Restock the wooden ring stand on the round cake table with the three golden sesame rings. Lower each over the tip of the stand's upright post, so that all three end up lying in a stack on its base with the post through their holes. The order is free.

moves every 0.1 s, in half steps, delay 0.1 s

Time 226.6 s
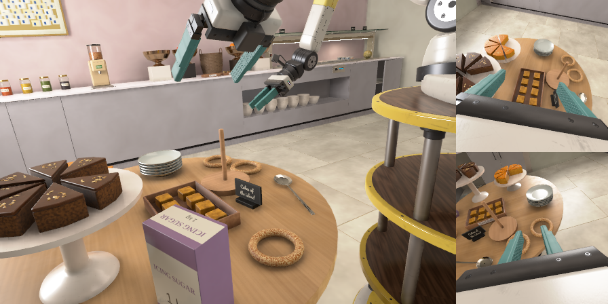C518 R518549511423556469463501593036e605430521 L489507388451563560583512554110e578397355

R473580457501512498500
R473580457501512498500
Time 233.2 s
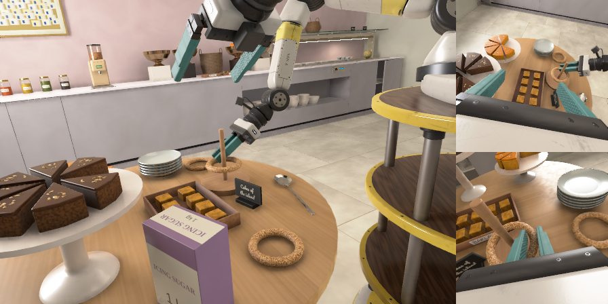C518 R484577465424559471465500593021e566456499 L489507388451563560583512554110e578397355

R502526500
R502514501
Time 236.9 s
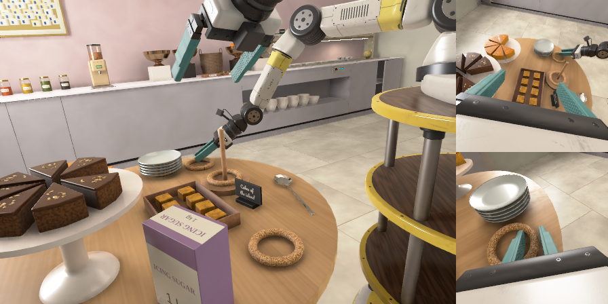C518 R462590512418557493492500600030e569479509 L489507388451563560583512554110e579397355

hold
R502496500500500500495
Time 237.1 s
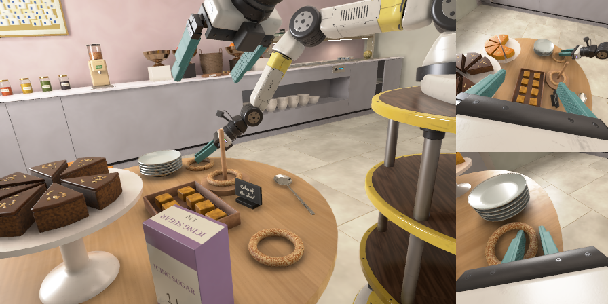C518 R462590512418557493492500600030e569480508 L489507388451563560583512554110e579397355

hold
R502498500500500500495
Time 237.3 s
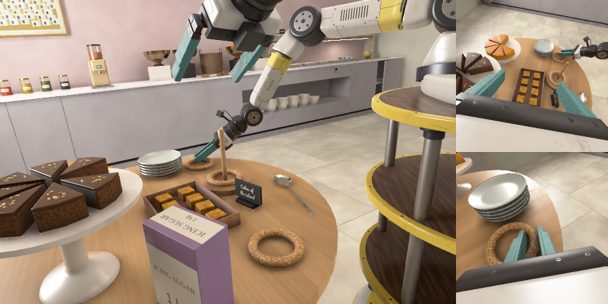C518 R462590512418557493492500600025e569480508 L489507388451563560583512554110e579397355

hold
R502498500500500500495
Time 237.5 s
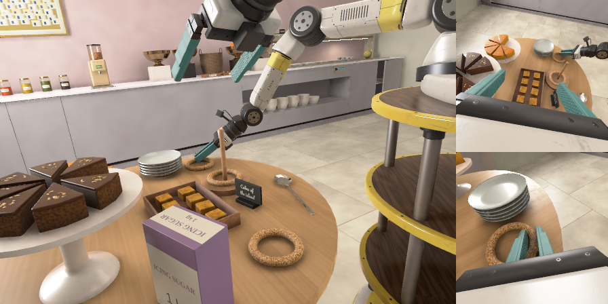C518 R462590512418557493492500600020e569480508 L489507388451563561583512554110e579397355

hold
R502498500500500500495
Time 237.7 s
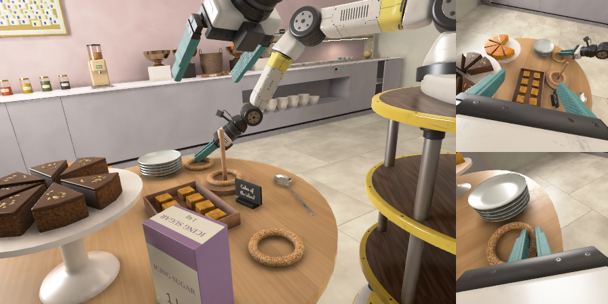C518 R462590512418557493492500600016e569480508 L489507388451563561583512554110e578397355

hold
hold
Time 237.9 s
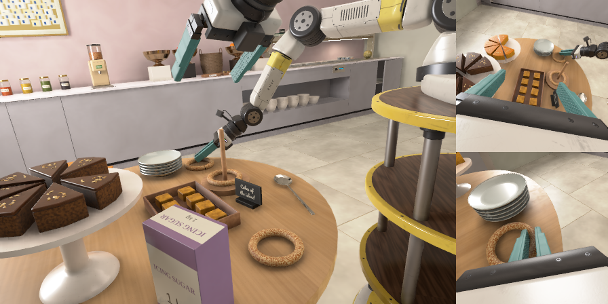C518 R462590512418557493492500600014e569480508 L489507388451563561583512554110e578397355

hold
R502498500500500500495
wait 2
R512470497
R521438495
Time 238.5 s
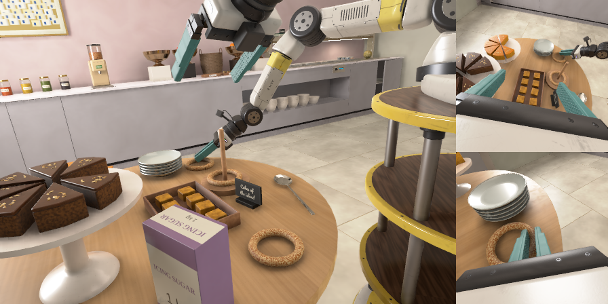C518 R462590512418557493492500600014e569480509 L489507388451563560583512554110e578397355

R524412488500498500500
R524404480500496500500e523412509
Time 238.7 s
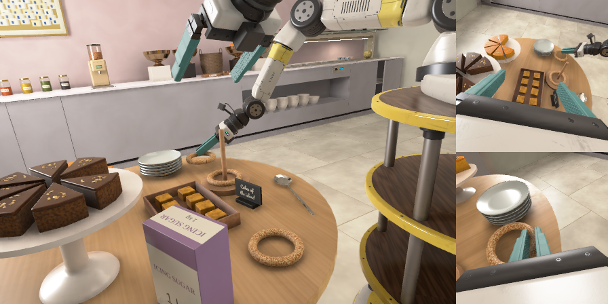C518 R465582511418557493492499600014e570472509 L489507388451563561583512554110e579397355

R517400469498492500500e529416508
R514400462498488500500e528422504
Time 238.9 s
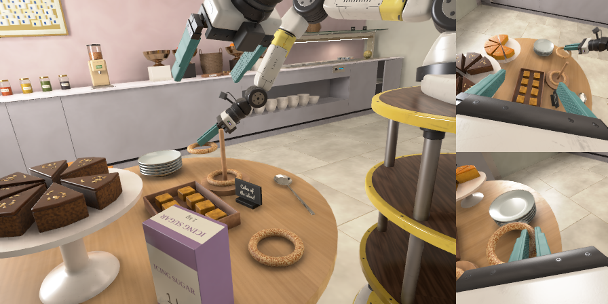C518 R467571509418557492490499600014e572462509 L489507388451563561583512554110e579397355

R510400456500488500500e529426499
R511404452500488500500e530430497
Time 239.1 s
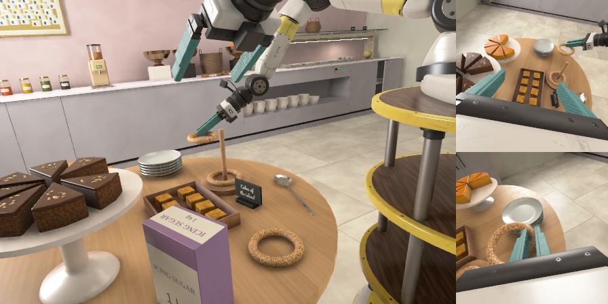C518 R468560505418557488486500599014e575453509 L489507388451563561583512554110e578397355

R515410443498486500500e529436493
R523420433498486500500e526440490
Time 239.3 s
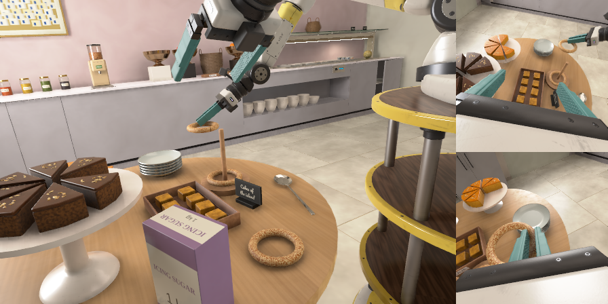C518 R469550499419557485481500598014e579444508 L489507388451563561583512554110e578397355

R532440418500486500500
R538460407500484500500
